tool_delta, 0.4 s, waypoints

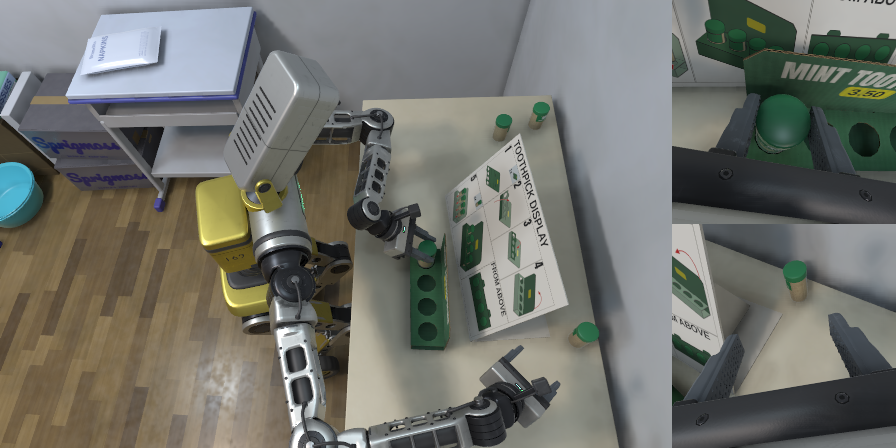R 287 981 172, 64 57 51, 62 0 -78, 79. L 112 1055 476, 73 67 -15, -20 0 -98, 44. Base. Camera 1172, -10 88 47, 99 11 0

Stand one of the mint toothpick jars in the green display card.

R500500501501499501500 L474499523500501500490 B500500500
